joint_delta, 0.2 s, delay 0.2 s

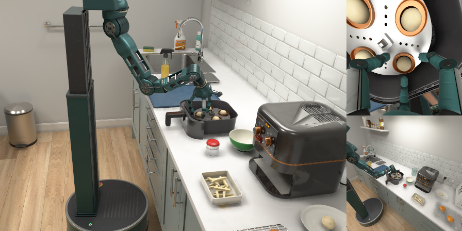R joints 27 30 94 35 -100 132, 526 -161 84, 0 0 -100, -83 -56 0, 70, tips 0 -43 153, 38 22 152, -37 22 153. Torso joints 754. Base. Camera 255 -1823 878, 7 90 -44, 100 -5 5

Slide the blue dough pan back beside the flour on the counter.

R486502593508434565501t500500500i500500500m500500500 B500500500
